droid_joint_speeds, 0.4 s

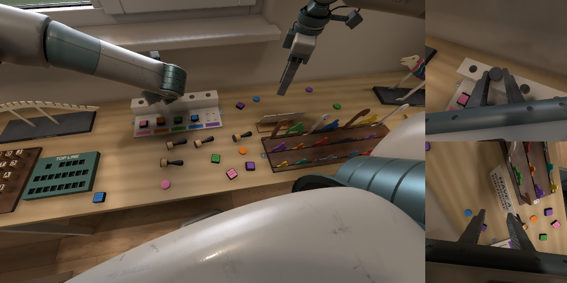R joints 123 72 -112 126 -77 93 3, 447 -399 190, 0 -1 -100, -74 67 0, 50. L joints 104 4 -120 107 -124 85 -50, 662 6 89, 68 23 -70, 32 -95 0, 31. Torso joints 597. Base. Camera 119 -27 548, 49 -19 -85, -35 -94 0

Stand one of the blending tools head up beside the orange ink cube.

[0.00, 0.00, 0.00, 0.00, 0.00, 0.00, 0.00, 0.61, -0.02, -0.01, -0.01, -0.01, -0.01, 0.00, 0.01, 0.81, 0.000, 0.000, 0.000, 0.000]
